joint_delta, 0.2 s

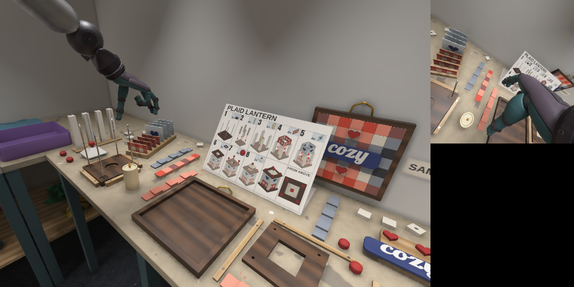R joints -21 21 -18 112 13 11 -5, 552 56 275, 0 0 -100, 100 0 0, 96, tips 15 -12 123, 23 106 124, 6 106 125, -10 40 66, -21 39 60. Torso joints 777. Base. Camera 260 -560 466, 67 62 -41, 69 -72 4

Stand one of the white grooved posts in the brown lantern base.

R504499503500501500498500t500500500i499500500m499500500r500500500l501499500 B511542499
